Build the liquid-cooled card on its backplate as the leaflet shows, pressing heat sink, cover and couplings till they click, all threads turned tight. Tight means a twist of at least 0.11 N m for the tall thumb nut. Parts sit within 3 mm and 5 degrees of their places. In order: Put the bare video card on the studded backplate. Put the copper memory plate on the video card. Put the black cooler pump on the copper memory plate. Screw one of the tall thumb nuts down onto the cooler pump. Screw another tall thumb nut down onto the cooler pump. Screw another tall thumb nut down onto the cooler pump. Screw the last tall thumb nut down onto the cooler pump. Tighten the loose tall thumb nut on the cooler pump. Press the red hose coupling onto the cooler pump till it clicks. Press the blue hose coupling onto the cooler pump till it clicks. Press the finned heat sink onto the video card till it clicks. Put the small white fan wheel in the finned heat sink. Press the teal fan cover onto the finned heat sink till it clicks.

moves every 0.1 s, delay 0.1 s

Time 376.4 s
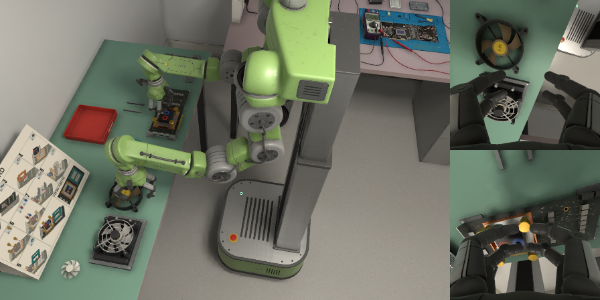C556 R431816521507600497542500591015t518484630i518515630m482510631r482490631e504754517 L422798409500600500600500506061t518538641i518462640m482461640r482539640e494763415

R498500496500533500500m500495500r500505500
R497499496500536500500t500504499i500495498m500495497r500504497
R497500496500537500500m500496496
R496500497500537500500t500505499i500493498m500495496r500505497
R496500498500537500500
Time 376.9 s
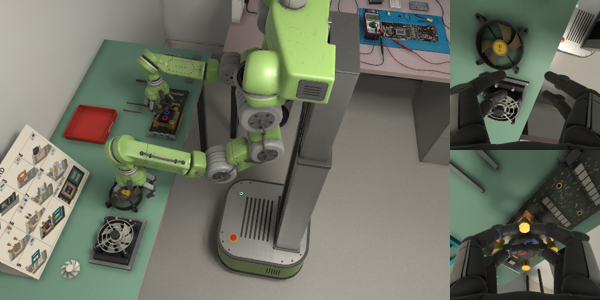C556 R430816518504600494587500550015t518485630i518515630m482506630r482493630e504757517 L422798409500600500600500506061t518538641i518462640m482461640r482539640e494763415

R495500499500537500500
R495501499500537500500i500493497
R495501500500537500500
R495501501500537500500
R495501502500536501500
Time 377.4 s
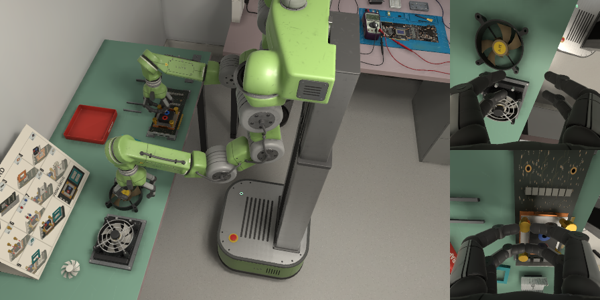C556 R427816518499600493599500488014t518485631i518515631m482506630r482494630e504760517 L422798409500600500600500506061t518538641i518462640m482461640r482539640e494763415

R496501502500536501500t500505498i500491496m500495497r500505497
R496501503500537500500
R496501504500537500500t500505497i500490495m500493496r500506496
R497501505500537500500
R498501505500537500500t501506496i500489494m500492495r500508495
